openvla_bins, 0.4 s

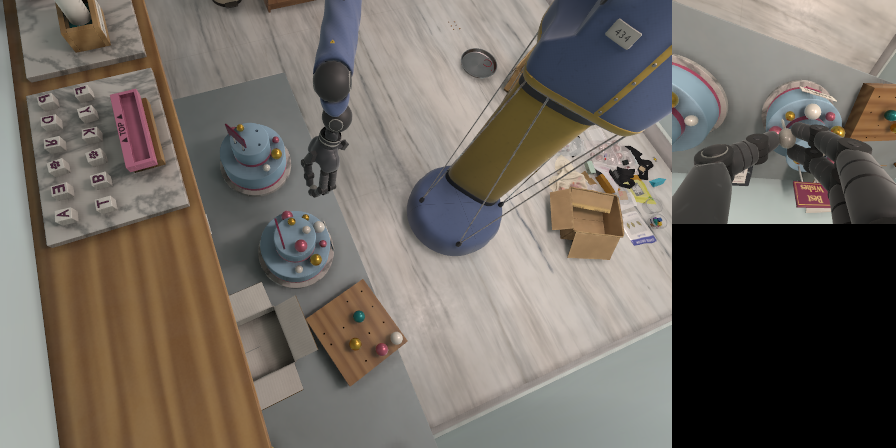R -70 -119 1100, -28 57 77, 58 74 -34, 11, tips 0 -17 175, 15 18 178, -15 15 176. Base. Camera 1262, 7 -33 -94

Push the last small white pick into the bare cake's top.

91 61 136 131 138 146 0 128 128 128 128 127 127 128 128 128 128 128 128
